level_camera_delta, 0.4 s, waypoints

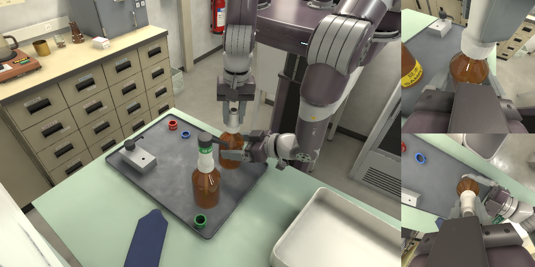R 78 448 562, 0 100 -1, 100 0 -3, 32. L 79 556 561, -79 41 46, 51 0 86, 77. Base. Camera 633, -2 67 74, 100 3 0

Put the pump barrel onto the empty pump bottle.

R499505501500500500511 L499499500500500499494 B500500500
